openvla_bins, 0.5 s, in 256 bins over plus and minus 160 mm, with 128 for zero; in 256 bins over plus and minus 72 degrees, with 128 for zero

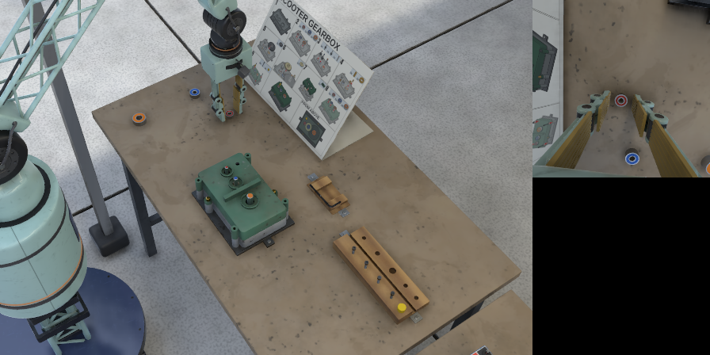R -109 -203 2053, -1 60 80, -84 43 -34, 46. Camera 1547, 0 -60 -80

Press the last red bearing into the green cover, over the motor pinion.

128 130 130 128 128 128 8
